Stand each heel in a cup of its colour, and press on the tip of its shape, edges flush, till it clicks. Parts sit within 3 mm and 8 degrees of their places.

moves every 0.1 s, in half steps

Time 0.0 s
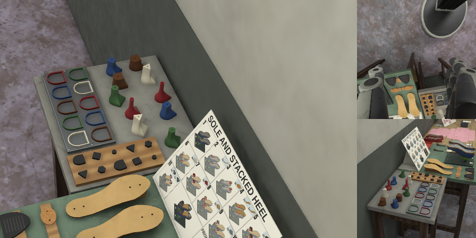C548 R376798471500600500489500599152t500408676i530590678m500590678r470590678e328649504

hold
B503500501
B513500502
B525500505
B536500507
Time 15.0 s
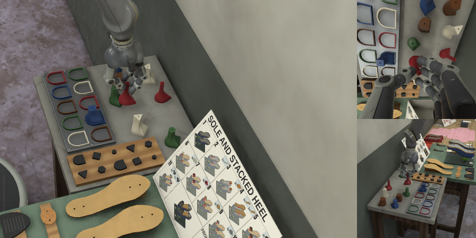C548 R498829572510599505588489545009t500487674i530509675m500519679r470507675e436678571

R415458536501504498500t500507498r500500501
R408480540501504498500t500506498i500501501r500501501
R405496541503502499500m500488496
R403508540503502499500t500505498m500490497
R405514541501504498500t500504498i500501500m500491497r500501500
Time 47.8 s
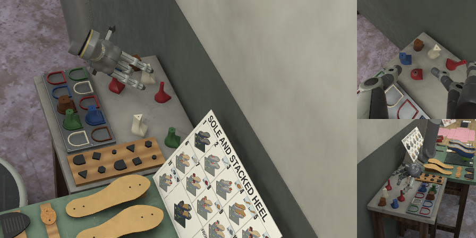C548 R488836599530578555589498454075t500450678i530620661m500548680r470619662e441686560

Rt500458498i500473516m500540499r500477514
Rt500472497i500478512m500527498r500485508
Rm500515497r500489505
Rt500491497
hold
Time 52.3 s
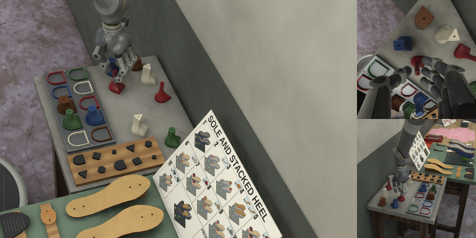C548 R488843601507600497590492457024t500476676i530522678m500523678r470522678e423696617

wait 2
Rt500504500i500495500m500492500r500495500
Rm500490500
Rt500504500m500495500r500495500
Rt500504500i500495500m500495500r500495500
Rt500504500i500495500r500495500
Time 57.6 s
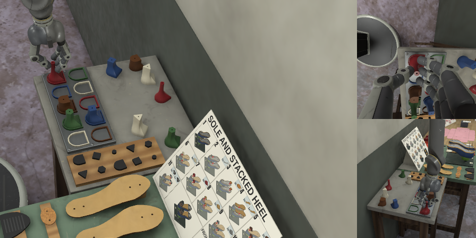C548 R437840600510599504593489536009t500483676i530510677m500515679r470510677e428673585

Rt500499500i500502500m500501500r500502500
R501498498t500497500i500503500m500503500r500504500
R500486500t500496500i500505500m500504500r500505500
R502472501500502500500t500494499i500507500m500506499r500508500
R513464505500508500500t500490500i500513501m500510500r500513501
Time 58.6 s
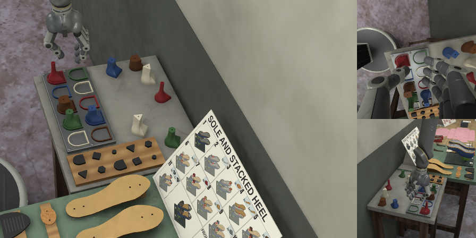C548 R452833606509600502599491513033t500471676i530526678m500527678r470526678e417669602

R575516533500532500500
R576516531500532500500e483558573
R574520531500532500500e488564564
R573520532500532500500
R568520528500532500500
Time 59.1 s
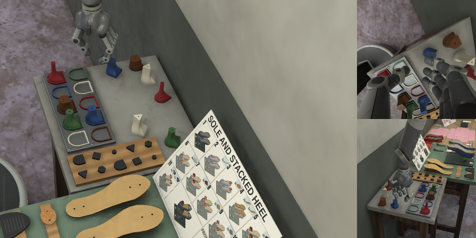C548 R473838615507600499598493482033t500471676i530527678m500527678r470527678e413686621

R562520524500530500500
R545514517500524500500
R528508511501516498500
R512504507501508498500
hold
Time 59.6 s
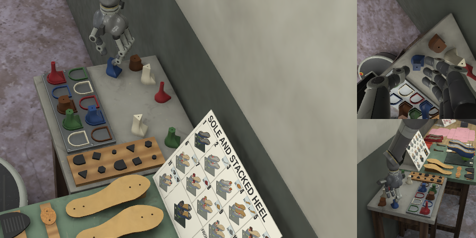C548 R483841620506600497593493463033t500471676i530527678m500527678r470527678e414697626

hold
hold
hold
R501518498502502501500
R501536498502504501500
R501538498
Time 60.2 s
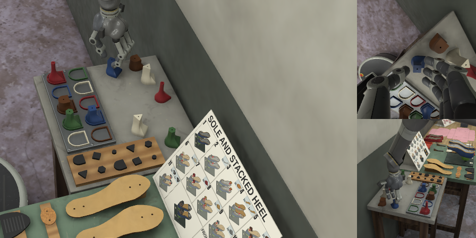C548 R483845620506600498592494461033t500471676i530527678m500527678r470527678e416700626

R500528500501502498500
R500514500
hold
hold
hold
Rt500506500i500495500m500492500r500492500
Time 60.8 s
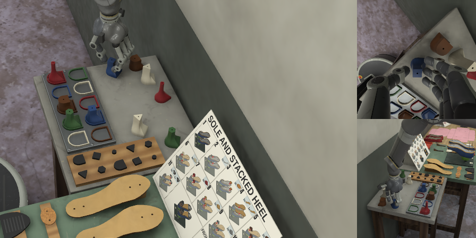C548 R484849620507600498592493461033t500471676i530527678m500527678r470527678e417703626

Rm500490500r500490500
Ri500495500m500494500r500495500
Rt500506500i500495500m500495500r500495500
Rt500501500i500495500m500499500
Rt500502499i500499500r500499500
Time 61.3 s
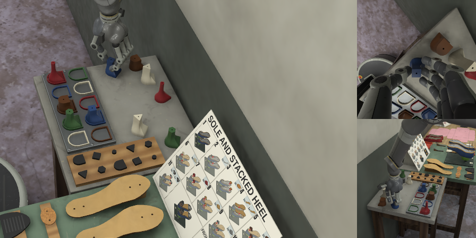C548 R483849620507600498592493461020t500477677i530520678m500520678r470518678e417703626

Rt500509496i500497498m500495498r500497498
Rt500516493i500495497m500491496r500494497
R500498500t500517493i500493497m500490496r500493497
R500494500m500488496r500494498
R495486496500496500500m500485495
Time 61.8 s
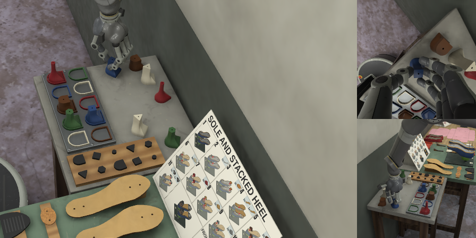C548 R484849620507600498592493461017t500482674i530514675m500523679r470512675e417702626

R489474489500490500500t500512496i500498500m500483495r500497500
R473468475500482500500t500511496
R451472455500472500500t500510496r500499500
R437480441500468500500t500509497m500483495
R432486437499466502500t500508498i500501501m500486496r500501501
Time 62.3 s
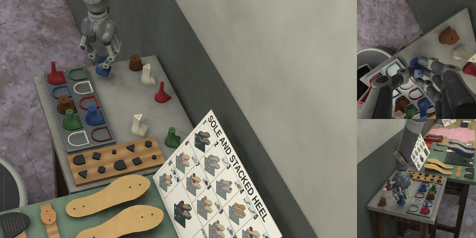C548 R473842611508600499598492480017t500483674i530512675m500523679r470509675e418687617

R430492437499466502500t500506498m500487496r500502501
R429496439499466502500t500506498i500502501
R431498439499468502500t500505499m500488497r500502501
R437500441499470502500t500503499i500502501m500489497r500503501
R440502445499470502500t500503499i500503501m500490497
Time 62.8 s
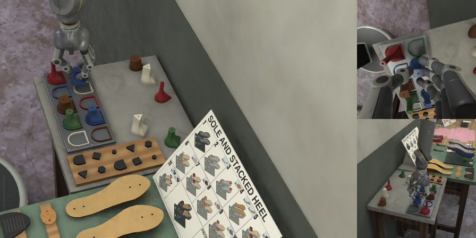C548 R455841594507600501599493513018t500481676i530514676m500522679r470511676e427675591

R442502450499468502500t500502499r500503501
R451500455500470500500m500491497e522494408
R465500469502476501500m500490497
R479502481501484503500t500504499
Rt500505499m500490497
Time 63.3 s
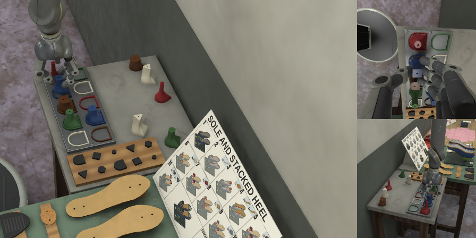C548 R443841584507600503593493537018t500479676i530516677m500521679r470514677e433674571

R496500499t500506498r500499500
hold
R501500498500500500500
Rt500506498m500492497
hold
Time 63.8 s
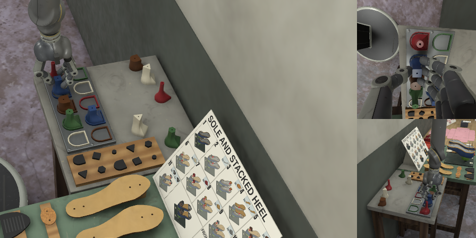C548 R443841583506600503593493537018t500479676i530516677m500520679r470513677e433674571

hold
R500504500t500505499m500491497
R503512503500502500500r500501500
R503518503
R501518503m500492497
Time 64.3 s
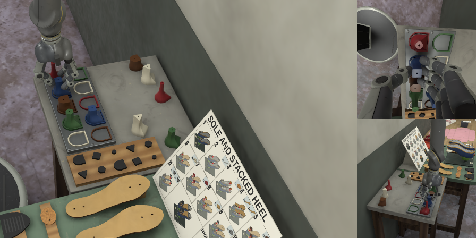C548 R443843584506600503593493536018t500479677i530516677m500520679r470514677e434676571

R500516500t500505498m500492498
R500510500t500504498m500493498
R500506500
hold
Rt500506498m500491497
Rt500507498i500499500m500490497r500499500
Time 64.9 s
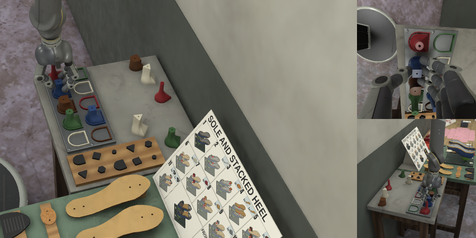C548 R443846584506600503593493536018t500479676i530515677m500520678r470513677e436678570

Rt500506499m500492498
Rt500502500m500498500
R500500500t500499500i500501500m500501500r500501500
Rt500497500i500503500m500502500r500503500
R500498500t500496500i500505500m500503500r500505500
R500484500t500495500i500506500m500504500r500506500
R499466502t500494500i500508501m500505500r500510501
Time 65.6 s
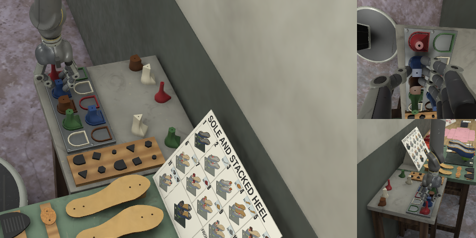C548 R443844584506600503593493536025t500475676i530519677m500524679r470517677e435677571

R500442500500502500500i500507501r500509501
R506426496m500502500
R534438485500506500500m500500499
R564462473500508500500
R585484464499510502500i500501500r500501500
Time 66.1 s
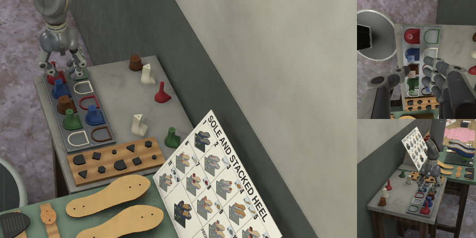C548 R451829581507600503594492533032t500471676i530526678m500526678r470526678e424664576

R592500460499512502500
R594508461498514499500
R595510459498514499500e525540518
R595510459500512500500e528544511
R594512461501512498500e531546503
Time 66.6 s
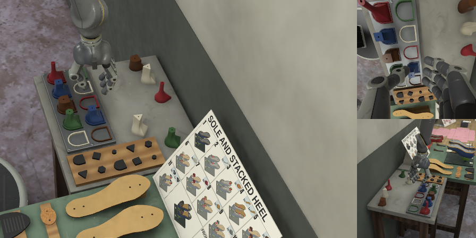C548 R477831570506600502598494521032t500471676i530526678m500526678r470526678e430673581

R593514459499512497500
R592514460499512497500
R592514460501512498500
R595514459501514498500
R593516459501514498500
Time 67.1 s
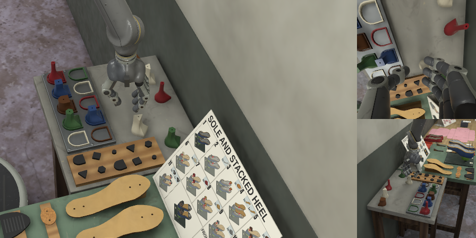C548 R503835558506600501599494508032t500471676i530526678m500526678r470526678e439689580

R592516460501512498500
R595514459499512497500
R592514460499512497500
R585512464501512498500
R572510470501512498500
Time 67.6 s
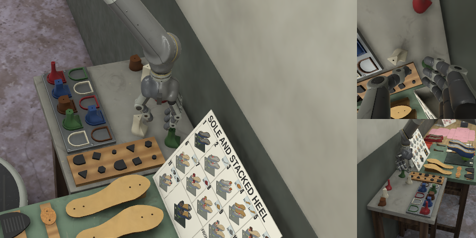C548 R528839548506600500600494496032t500471676i530526678m500526678r470526678e447712572

R551506479500510496500
R530504488500508496500
R513500494
R503500497
hold
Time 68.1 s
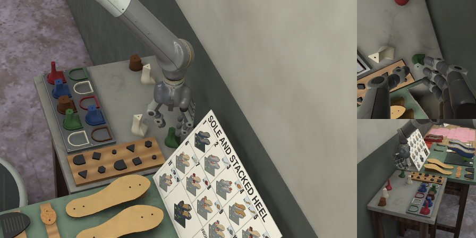C548 R536840544507600499599493490032t500471676i530526678m500526678r470526678e449721567

hold
hold
R504508500500498500500
R507516498
R504524500
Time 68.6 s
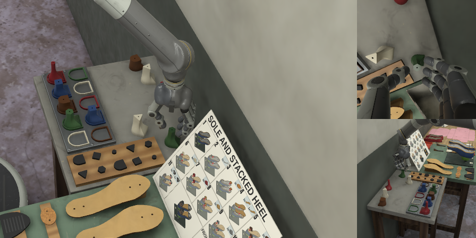C548 R537841544507600499599493491032t500471676i530526678m500526678r470526678e449723566

R502528501
R499528502
R502520501
R500510500
hold
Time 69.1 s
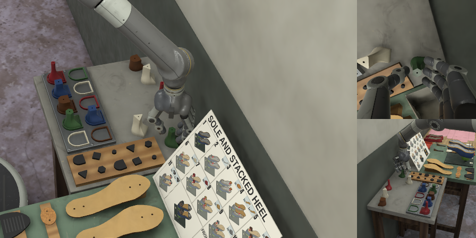C548 R537847544507600499599493491032t500471676i530526678m500526678r470526678e449729565

hold
R500500500
Rt500505500i500496500m500496500r500495500
Rt500508500i500493500m500493500r500493500
Rt500507498i500497499m500498499r500497499
Rt500503500i500498500m500498500r500497500
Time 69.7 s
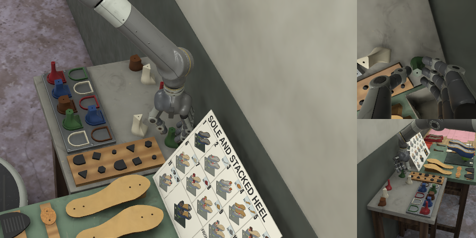C548 R537847544507600499599493491022t500476676i530522678m500522678r470521678e449729565

Rt500505500i500495500m500496500r500495500
Ri500496501m500497501r500496501
Rt500504500i500496500m500496500r500495500
Rt500504498i500499499m500498499r500498499
Rt500511495i500496498m500494498r500495498
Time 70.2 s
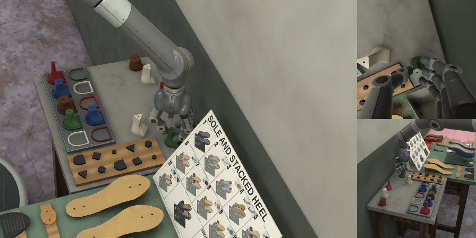C548 R537847544507600499599493491019t500479676i530518678m500521678r470517678e449729565

Rt500517492i500493497m500491496r500493496
Rt500514494i500494498r500494498
R500496500t500513495m500488496
R500492500t500510496m500485496r500498500
R497472501500496500500i500499500
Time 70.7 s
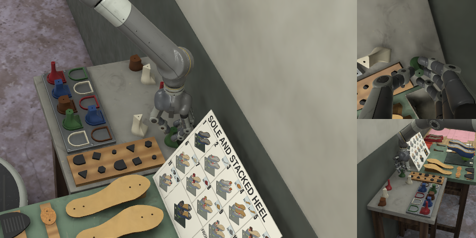C548 R537847544507600499599493491016t500485674i530512675m500524679r470510675e449728565

R492450505500494500500t500509497m500484495
R473432520500492500500t500508497e494420538
R450428536499490502500
R433440551499488502500t500507497m500485495r500501500
R421458560499488502500t500506498i500501500
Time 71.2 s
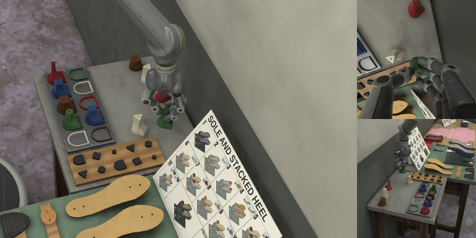C548 R527830552508600500600492500016t500484674i530511675m500524679r470510675e445704576

R414476561499488502500i500501501r500501501
R412488563501488503500m500486496
R411498564501488503500t500506498r500501501
R413504565499488502500m500487496
R413508565499488502500t500505498i500501500m500489497
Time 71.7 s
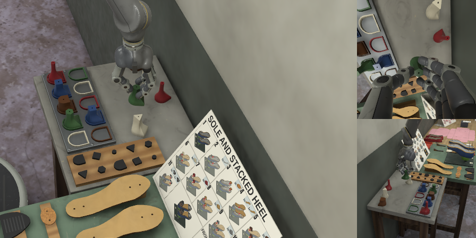C548 R503827569508600501599492512017t500483675i530512676m500523679r470511676e435684586

R412510567499488502500t500505499m500490497r500501500
R413514565499488502500t500504499
R414518563499488502500m500488496e473478532
R415520564501488503500e475484531
R415520564501488503500m500489497e477486526
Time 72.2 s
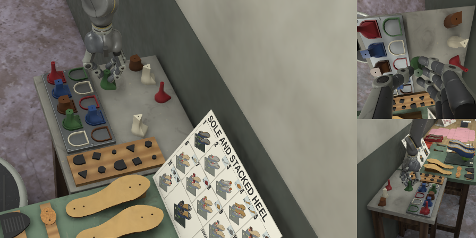C548 R481831586508600502597492522017t500482676i530513676m500522679r470512676e426676595

R414522561499488502500m500490497
R416524562499488502500t500504499i500501501r500501501
R424522559500488500500m500491498
R434520550502488501500
R453516533501490503500
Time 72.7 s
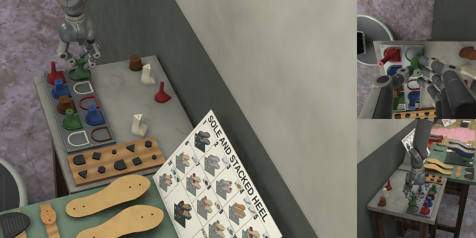C548 R457838604507600503594493535017t500481676i530514677m500522679r470513677e422674600

R471510519499494502500t500503499i500501500m500493498r500501500
R488504510500496500500
Rt500502499i500502500m500494498r500502500
hold
hold
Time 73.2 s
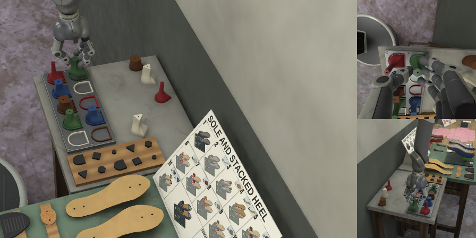C548 R453839607506600503592493538018t500480676i530516677m500522679r470514677e422675601

R499500502t500504498m500493497
Rt500506498i500499500m500492497r500499500
Ri500498500r500498500
Rt500508497m500491497
Ri500498499r500498499
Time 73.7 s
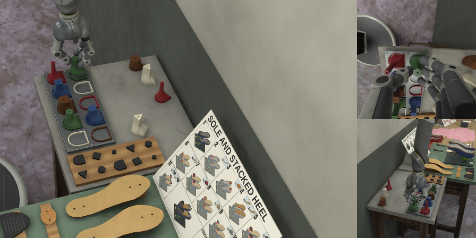C548 R453839607506600503592493538017t500481676i530515677m500521679r470513677e422675601

R498504499
R498510499t500506498m500492498
R501516498
R501518498501502498500m500491497
R500514500
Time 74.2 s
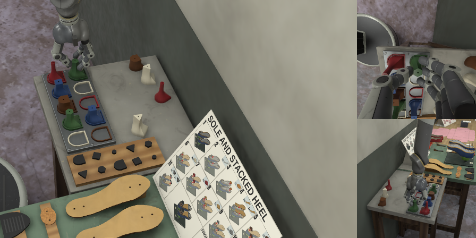C548 R453843607507600503593493537017t500481676i530513676m500522679r470512676e424678600

R500510500500500500500
hold
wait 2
Rt500504499m500493498
Rt500501499m500498499
R500498500t500499500i500501500m500501500r500501500
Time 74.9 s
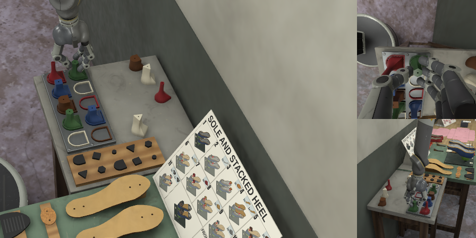C548 R453844607507600503593493537018t500481676i530513676m500522679r470512676e425679600

R500494500t500498500i500503500m500502500r500503500
R500482500t500497500i500504500m500503500r500504500
R504470501t500495500i500505500m500504500r500505500
R522464509500498500500t500488500i500513501m500510500r500514501
R546468520499496502500m500506500r500513502
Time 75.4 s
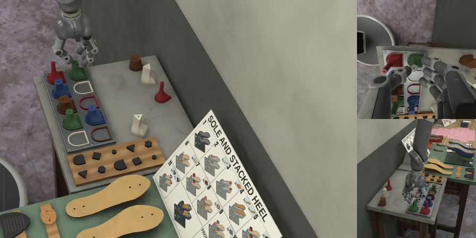C548 R455838607507600503592493538028t500476676i530519676m500527679r470518676e421675602

R573482532499494502500i500510501m500503499r500511501
R592498540499492502500i500505501r500506501
R600508541499492502500t500499500
R601514539500492500500e516564532
R598516540500492500500i500501500e520570525
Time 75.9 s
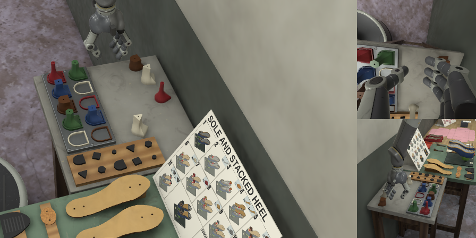C548 R483838619504600503589495545039t500468676i530529678m500530678r470529678e421686612

R594518540500492500500
R589522536501492498500
R577522529501494498500
R552518520501494498500
R528516511501496498500
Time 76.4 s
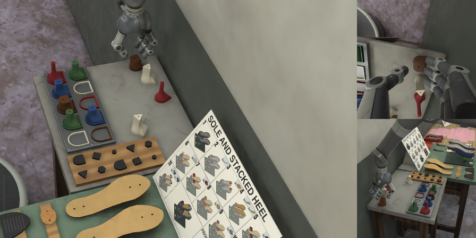C548 R502843627503600502586496551039t500468676i530530678m500530678r470529678e428705614

R511508504501498498500
hold
R500500500
hold
hold
hold
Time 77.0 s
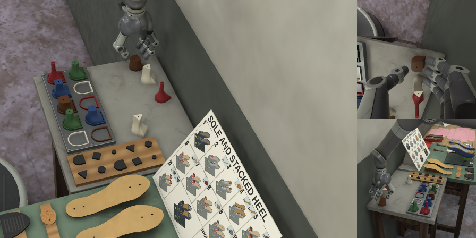C548 R503844627504600502586496551039t500468676i530530678m500530678r470529678e429707614

R500518500500498500500t500498500i500503500m500503500r500503500
R500536500500496500500
R501538498m500502500
R503528499
R501514498
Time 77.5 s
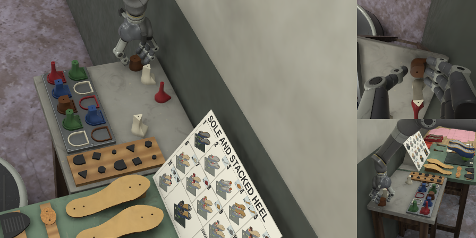C548 R503851627504600502585496553043t500466676i530532678m500532678r470532678e431713613

hold
R500498500
hold
Rt500505500i500496500m500496500r500496500
Rt500506500i500489500m500490500r500490500
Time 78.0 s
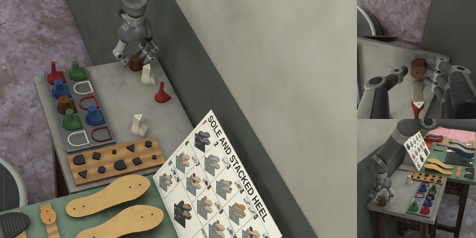C548 R503852627504600502585495553043t500466676i530532678m500532678r470532678e431714613

Rm500490500r500495500
Rt500506500i500495500m500495500r500495500
Rt500502499i500501500m500500499r500499500
Rt500509497i500498499m500496499r500496499
Rt500516494i500494498m500491497r500492498
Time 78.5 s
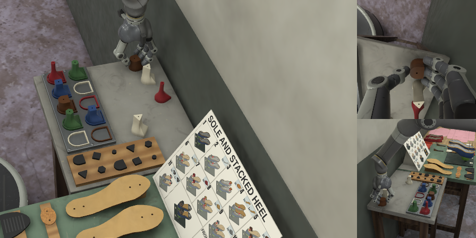C548 R503852627504600502585495553031t500473676i530524678m500527678r470524678e431713613

Rt500520493i500491497m500488497r500490497
Rt500517493m500487496
R500498500t500515495i500495499m500483496
R500492500t500511497
R500474496t500509497i500499500m500482495
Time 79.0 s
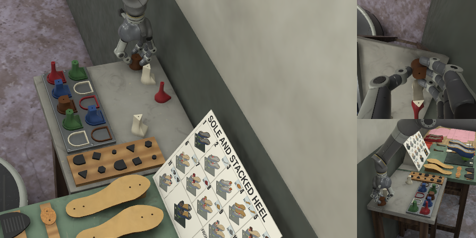C548 R503850627504600502585495553029t500478674i530515675m500530679r470515675e430713613

R496454488500502500500t500507498m500485496r500500501
R488438463500504500500t500506498i500502501m500486496r500502501
R483434438500504500500t500504499i500503501m500487497
R478444417500504500500t500504499r500503501e496428471
R474460406499506502500t500503499i500503501m500488497
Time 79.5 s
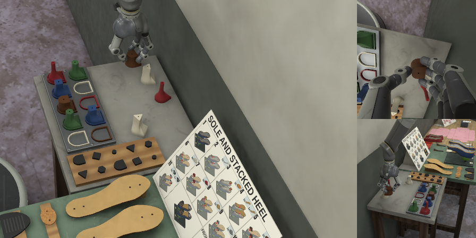C548 R499835612505600503587494550030t500476675i530517676m500529679r470517676e429695608

R473474402499506502500t500503499
R472482399499504502500r500502500
R471490397499504502500m500488496
R473496398499506502500t500505499m500487496r500501500
R473500398499506502500t500507498r500499500
